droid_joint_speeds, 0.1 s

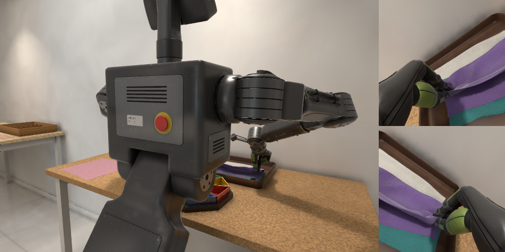R joints 85 31 -112 99 -152 57 -82, 563 -89 46, 17 7 -98, 99 1 17, 0, tips 14 38 125, 24 48 125, 6 46 125, -10 43 56, -22 42 51. L joints 39 30 -52 102 13 -68 55, 562 115 46, 21 -8 -97, -98 1 -21, 0, tips 15 -40 125, 25 -49 125, 6 -48 126, -11 -43 56, -22 -42 51. Torso joints 415. Base. Camera -444 -347 386, 84 52 -14, 52 -85 1

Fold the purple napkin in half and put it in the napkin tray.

[0.07, 0.00, 0.02, 0.01, 0.09, 0.01, -0.06, 1.00, 0.000, 0.000, 0.000, 0.000, 0.000, 0.000, 0.000, 0.000, 0.000, 0.000, 0.000, 0.000, 0.000, 0.000, 0.000, 0.12, -0.02, 0.03, -0.01, 0.19, -0.15, -0.09, 1.00, 0.000, 0.000, 0.000, 0.000, 0.000, 0.000, 0.000, 0.000, 0.000, 0.000, 0.000, 0.000, 0.000, 0.000, 0.000, 0.000, 0.000, 0.000, 0.00]
